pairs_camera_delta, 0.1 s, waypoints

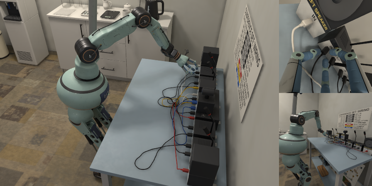R 395 -166 1761, 79 57 20, 7 25 -97, 27, tips 0 -24 146, 18 10 146, -18 10 146. Base. Camera 1027, 0 -78 -62

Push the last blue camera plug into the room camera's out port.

position x=-2 y=-4 z=-3 rotation rx=-0.1 ry=+0.0 rz=+0.1 grip=+11 thumb thumb_x=+0 thumb_y=-4 thumb_z=+0 index index_x=+6 index_y=+3 index_z=+1 middle middle_x=-5 middle_y=+3 middle_z=+0 | base forward=+0 left=+0 turn_left=+0.0
